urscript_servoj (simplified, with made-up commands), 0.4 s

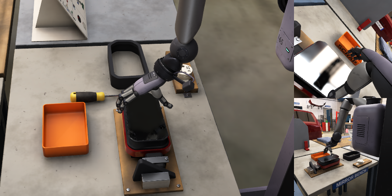R joints 129 -4 20 119 37 31 -23, 458 -23 104, -3 7 -100, 100 -4 -3, 81, tips 13 -27 93, 17 106 92, 3 107 93, -10 106 92. Torso joints 808. Base. Camera 665 871 969, -17 -73 -67, -98 18 6
servoj([2.2595, -0.0731, 0.3543, 2.0830, 0.6527, 0.5324, -0.4099])
rq_move(0)
set_thumb([0.013, -0.027, 0.093])
set_index([0.017, 0.106, 0.092])
set_middle([0.003, 0.107, 0.093])
set_ring([-0.010, 0.106, 0.092])
set_torso([0.808])
set_base([0.000, 0.000, 0.0000])

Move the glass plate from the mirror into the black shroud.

servoj([2.1449, -0.0649, 0.3478, 2.0352, 0.5873, 0.5942, -0.3800])
set_index([0.017, 0.106, 0.094])
set_middle([0.003, 0.106, 0.095])
